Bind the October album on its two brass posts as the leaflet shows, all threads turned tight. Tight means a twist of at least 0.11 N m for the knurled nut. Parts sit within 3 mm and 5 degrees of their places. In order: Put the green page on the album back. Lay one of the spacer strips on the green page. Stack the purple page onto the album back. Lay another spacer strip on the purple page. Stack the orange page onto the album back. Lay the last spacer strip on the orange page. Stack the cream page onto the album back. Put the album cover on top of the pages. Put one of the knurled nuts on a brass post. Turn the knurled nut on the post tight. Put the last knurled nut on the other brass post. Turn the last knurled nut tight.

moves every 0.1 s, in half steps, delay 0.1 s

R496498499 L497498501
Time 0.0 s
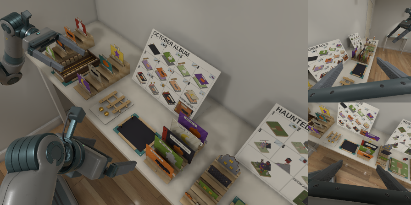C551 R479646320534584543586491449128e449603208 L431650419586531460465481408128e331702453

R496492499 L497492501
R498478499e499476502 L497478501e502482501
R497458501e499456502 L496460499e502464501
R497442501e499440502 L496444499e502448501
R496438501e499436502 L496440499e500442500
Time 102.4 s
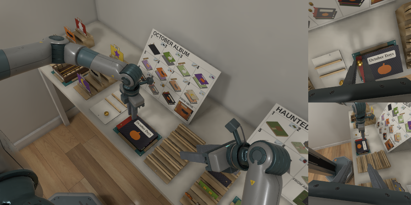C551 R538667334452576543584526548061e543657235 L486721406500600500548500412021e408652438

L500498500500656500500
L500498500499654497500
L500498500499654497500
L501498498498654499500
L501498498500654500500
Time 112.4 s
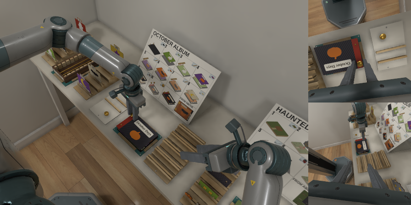C551 R538667333452576543584526548061e543657235 L487721406500600500429500571029e412634442

L498500499501346498500
L498498499501344498500
L498498499500344500500
L497498501500344500500
L497498501498346499500
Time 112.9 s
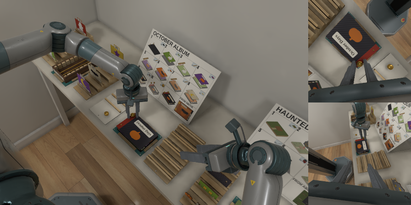C551 R538667333452576543584526548061e543657235 L487721406500600500403500475029e411640442

L496500501500346500500
L497498501500346500500
L496500499500346500500
L498498499501346498500
L496500499500346500500
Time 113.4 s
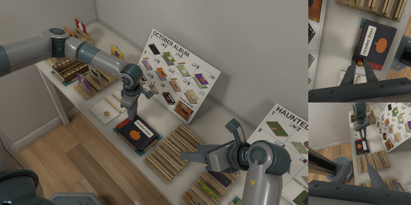C551 R538667334452576543584526548061e543657235 L487721406500600500472500404029e409646440

L498498499500344500500
L498498499500344500500
L498498499500344500500
L497498501500346500500
L497498501500346500500e499534483
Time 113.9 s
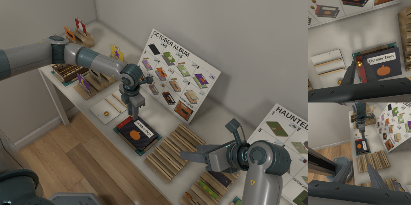C551 R538667333452576543584526548061e543657235 L487721406500600500569500428029e408653438

L498498499500346500500
L498500499500346500500
L498500499500346500500
L496500499500354500500
L496498501500392500500
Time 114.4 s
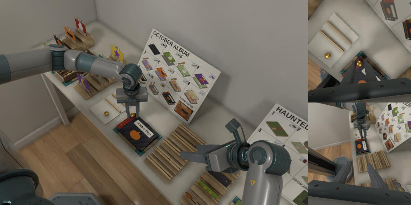C551 R538667333452576543584526548061e543656235 L487721406500600500598500522029e406661434

L496498501500436500500
hold
hold
L498498499
hold
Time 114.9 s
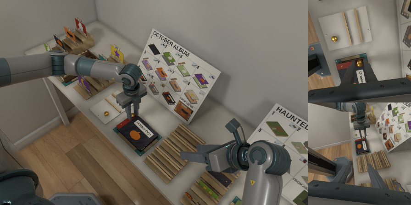C551 R538667333452576543584526548061e543656235 L487721406500600500576500565029e406665432

L498498499500508500486
L498498499500546500500
L498498499500590500500
L498498499500626500500
L498498499500644500500
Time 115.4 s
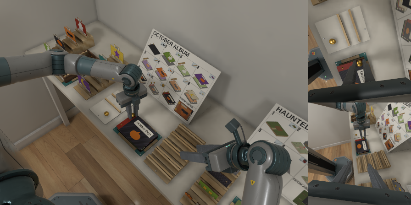C551 R538667334452576543584526548061e543656235 L487721406500600500587500550021e406664433

L497498501500652500500
L497498501500654500500
L497498501501654498500
L497498501501654498500
L499498502501654498500
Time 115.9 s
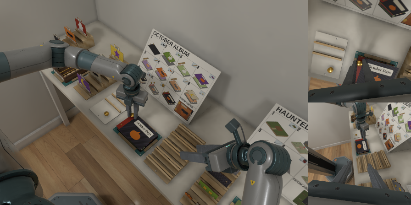C551 R538667333452576543584526548061e543656235 L487722406499600500589500455021e407655437

L500498500501656498500
L500498500501656498500
L500498500501650498500
L500498500501624498500
L500498500500594500500
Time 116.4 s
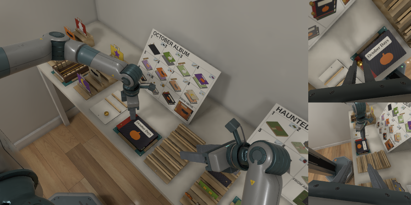C551 R538667334452576543584526548061e543656235 L486722406500600500506500400021e409648440

L501498498500570500500
L501498498500558500500
L501498498499554497500
L501498498499556497500
L499498497499582497500
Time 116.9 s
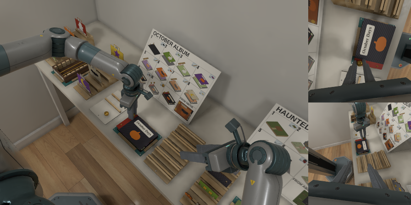C551 R538667334452576543584526548061e543656235 L486722406499600500455500411021e410644440

L499498497500612500500
L499498497500636500500
L499498497500648500500
L499498497500652500500
L499498497500654500500
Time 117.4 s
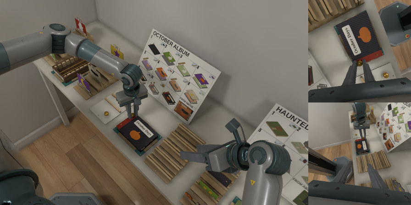C551 R538667334452576543584526548061e543656235 L487722407500600500412500453021e410640441

L499498497500654500500
L499498497500654500500
L499498497500654500500
L499498497500656500500
L499498497500656500500
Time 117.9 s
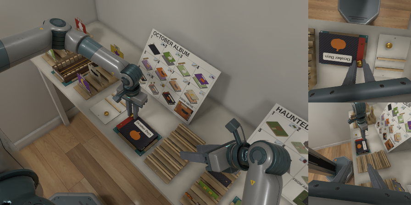C551 R538667333452576543584526548061e543656235 L487722406500600500420500560021e412635442

L498498499500648500500
L496498499500610500500
hold
hold
L498498499500510500504
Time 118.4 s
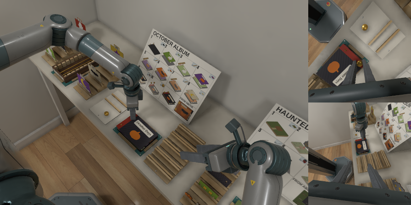C551 R538667333452576543584526548061e543656235 L487722406500600500490500599022e413632443

hold
hold
hold
hold
L498498499500454500510
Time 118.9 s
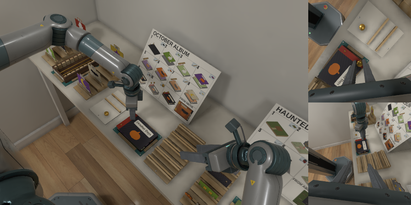C551 R538667334452576543584526548061e543656235 L487722406500600500497500600021e413631442

L498498499500408500508e501508498
L496498499500370500500
L496498501500354500500
L496498501500348500500
L497498501500346500500
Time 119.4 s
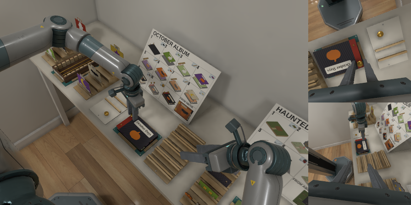C551 R538667333452576543584526548061e543657235 L487722406500600500437500578029e413633442

L498498499501346498500
L498500499501346498500
L498498499500346500500
L498500499500344500500
L497498501500344500500
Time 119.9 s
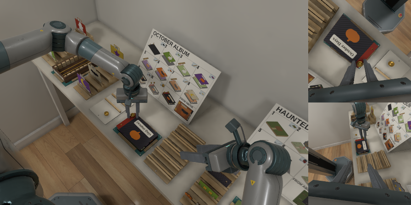C551 R538667333452576543584526548061e543657235 L487722406500600500401500485029e411638442

L497498501501344498500
L496498501500346500500
L497498501501346498500
L496500499500346500500
L498500499500346500500
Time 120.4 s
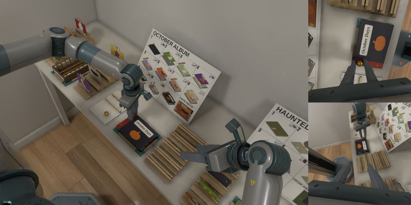C551 R538667333452576543584526548061e543657235 L487721406500600500463500407029e410644441

L496500499500346500500
L498498499500344500500
L498498499500344500500
L498498499500344500500e496534486
L498498499500346500500
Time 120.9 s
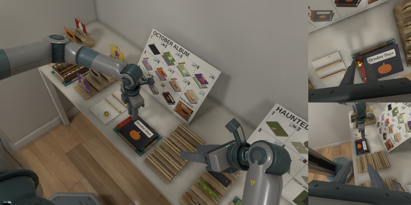C551 R538667333452576543584526548061e543657235 L487722406500600500561500421029e408652438

L497498501502346501500
L498498499500346500500
L497498501500346500500
L496500499500346500500
L496500501500352500500
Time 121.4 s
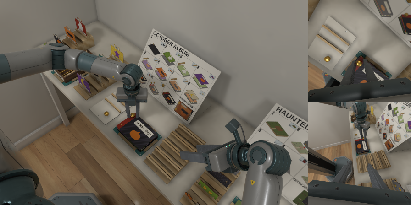C551 R538667333452576543584526548061e543656235 L487721406500600500600500502029e407659435

L496500499502392501500
L497498501502436501500
hold
hold
L498498499
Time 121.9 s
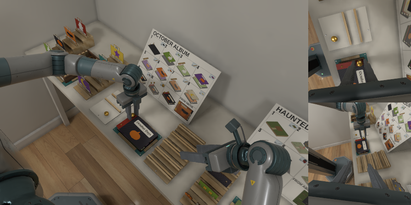C551 R538667333452576543584526548061e543656235 L487722406500600500577500564029e406665432

hold
L498498499500508500486
L498498499500546500500
L498498499500590500500
L497498501500628500500
L497498501500640500500
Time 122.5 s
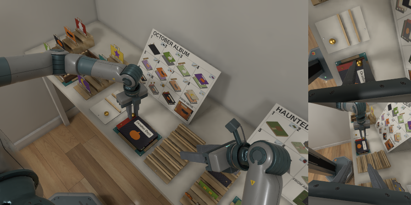C551 R538667334452576543584526548061e543656235 L487722406500600500587500550022e407663433

L497498501498622499493
L497498501498594499504
L498498499498570499500
L498498499501558498500
L498498499501552498500
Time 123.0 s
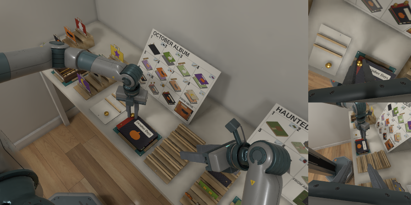C551 R538667334452576543584526548061e543656235 L487722406500600500598500481022e407657436

L498498499501556498500
L498498499500582500500
L498498499500608500500
L498498499500606500500
L498498499500588500500
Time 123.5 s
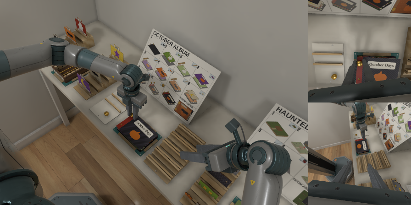C551 R538667334452576543584526548061e543656235 L487722406500600500576500435022e408653438

L498498499500568500500
L498498499500558500500
L498498499498554499500
L498498499498558499500
L498498499498582499500
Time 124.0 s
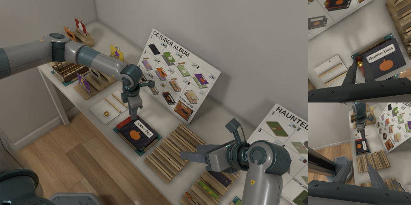C551 R538667334452576543584526548061e543656235 L487722406500600500535501406022e408650439

L498498499500612500500
L498498499500636500500
L498498499500644500500
L498498499500622500500
L496498499500594500500
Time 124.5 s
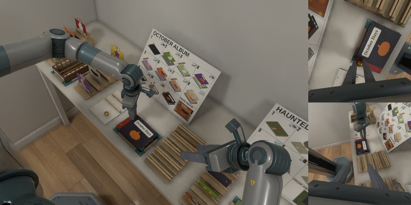C551 R538667333452576543584526548061e543656235 L487722406500600500465500406022e409645440

L496498499500570500500
L496498501500558500500
L497498501500552500500
L498498499500556500500
L498498499500582500500
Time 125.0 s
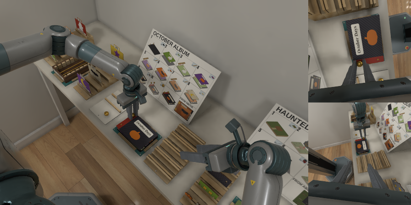C551 R538667334452576543584526548061e543656235 L487722406500600500423500436022e410642441

L498498499500608500500
L497498501498606499500
L497498501498588499500
L497498501498568499500e506484502
L498498499500558500500
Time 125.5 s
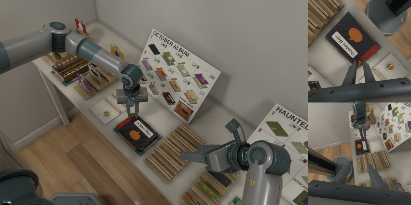C551 R538667333452576543584526548061e543656235 L487722406500600500400500491022e411639442

L498498499501554498500
L498496499501556498500
L498498499501582498500
L497498501500612500500
L498498499500636500500
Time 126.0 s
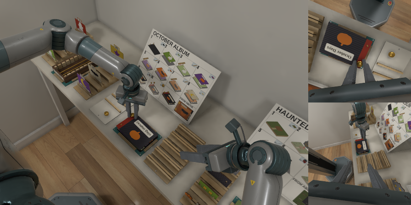C551 R538667334452576543584526548061e543656235 L487722406500600500405500531021e411636442

L498498499500644500500
L498498499500622500500
L498498499501594498500
L498498499500570500500
L498498499500558500500
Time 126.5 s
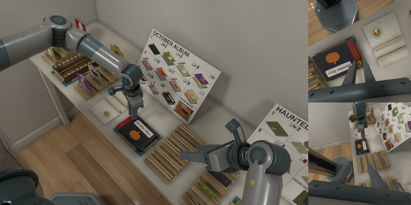C551 R538667334452576543584526548061e543656235 L487722406500600500459500591022e413633442

L498498499500554500500
L498498499500550500500
L498498499500536500500
L496498499500522500500
hold
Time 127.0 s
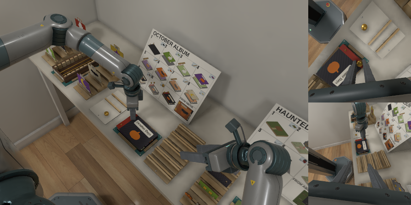C551 R538667333452576543584526548061e543656235 L487722406500600500494500600022e413631442

hold
hold
hold
L498498499500456500510
L498498499500414500508
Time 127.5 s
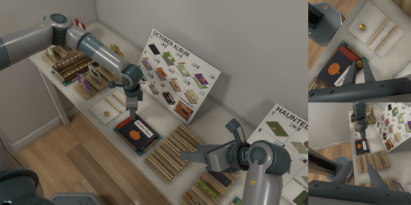C551 R538667334452576543584526548061e543656235 L487722406500600500498500600021e413631442

L498498499500378500500
L498498499501364498500
L497498501501358498500e494520498
L497498501501356498500
L497498501498354499500
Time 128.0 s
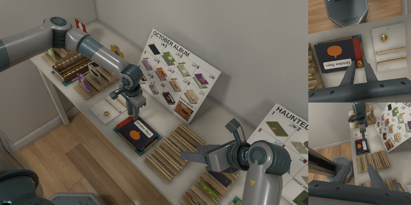C551 R538667333452576543584526548061e543656235 L487722406500600501426500567029e412634442

L496498499498354499500
L498498499498354499500
L496498499500356500500
L498500499500356500500
L497498501500356500500
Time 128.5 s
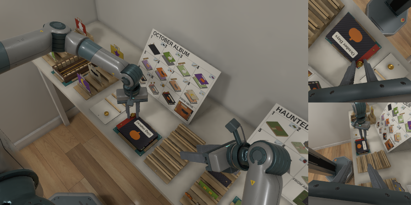C551 R538667334452576543584526548061e543656235 L487722406500600500403500476029e411639442

L497500501500356500500
L497498501500356500500
L498498499500356500500e498524493
L496498499500354500500
L498498499500354500500
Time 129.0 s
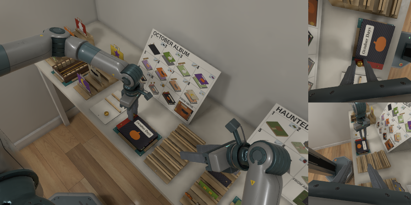C551 R538667334452576543584526548061e543656235 L487722406500600500464500407029e409645441

L496498499500354500500
L497498501500356500500
L498498499500356500500
L497500501500356500500
L498500499500356500500
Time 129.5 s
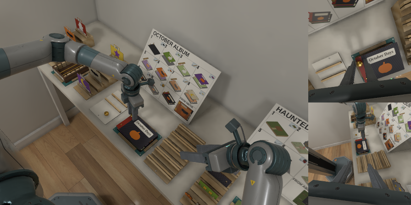C551 R538667333452576543584526548061e543657235 L487722406500600500557500418029e408650439

L496500499500356500500
L498498499502362501500
L498498499502398501500
L497498501500440500500
L498498499500474500500
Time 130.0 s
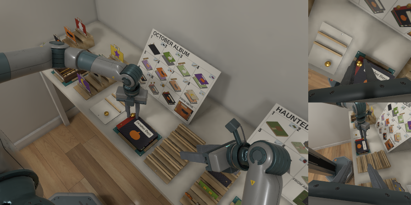C551 R538667333452576543584526548061e543657235 L487722406500600500600500491029e407657436

hold
hold
hold
L496498501500546500481
L496498501500590500500
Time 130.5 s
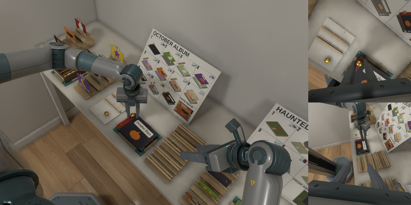C551 R538667333452576543584526548061e543657235 L487722406500600500600500497029e407658436

L498498499501628498500
L498498499500638500500
L498498499500620500500
L498498499500478500500
hold
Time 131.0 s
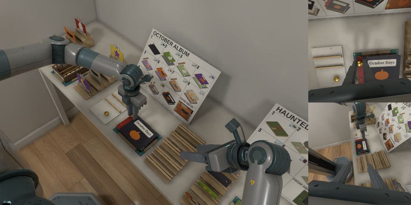C551 R538667334452576543584526548061e543657235 L487722406500600500574500433021e408653438

hold
hold
hold
R487506508503500499460
R474514521504500499460
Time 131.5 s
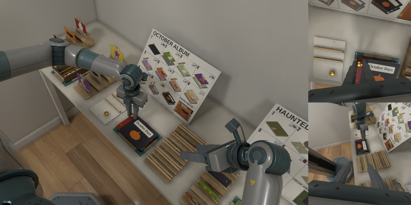C551 R538667334452576543584526548061e543657235 L487722406499600500589501454021e408655437

R450532543511502499460
R429546561515502499490
R412558574520502498500
R404562582521502499500 L498498499500496500500
R400564585521502499500 L498498499500488500500
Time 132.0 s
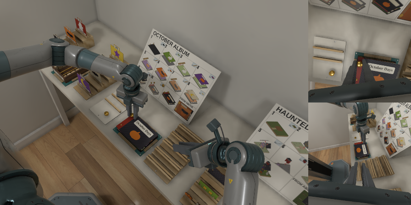C551 R529674342453574549585522549016e540664236 L487722406499600500589501454021e408655437

R400566587521502499500 L498498499501478498500
R399566589521502499500e442592542 L498498499501468498500
R397566588523502499500 L498498499499458497500
R398566586524502497500 L498498499498452499500
R398566586522504497500 L499498497498448499500
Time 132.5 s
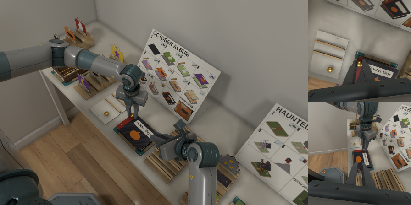C551 R510687359454566559585514550016e530680243 L487722406500600501594500467021e407656437

R400566587522504497500 L499498497500448500500
R400566587521504499500 L499498497500448500500
R400566587523502499500 L498498499500450500500
R402566586521502499500 L500498500500448500500
R410566582520502498500e407568545 L500498500500448500500
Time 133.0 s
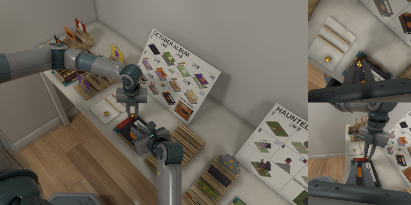C551 R489702377456556570586505550016e515696251 L486722406500600500600500504021e407659435

R421564575516502497500e414558545 L500498500500448500500
R438560568 L498498499501448498500
R452556558 L498498499501448498500
R466548546 L498498499500452500500
R476540534 L498498499500456500500
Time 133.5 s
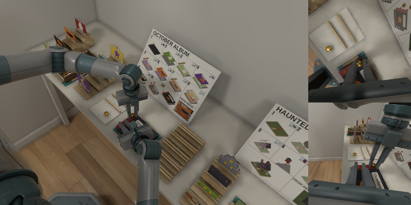C551 R476714391457551575587500550016e500707260 L487722406500600500593500538021e407662434

R485528520 L498498499500468500500
R492516512 L498498499500476500500
R496508505
hold
hold
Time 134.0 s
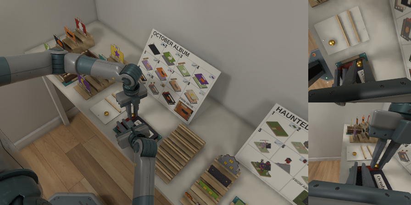C551 R473719395457551575587500550016e496709263 L486722406500600500584500554021e406664433

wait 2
R498500499
R498502499
R498504499
R499506497
R499506497
R501506496
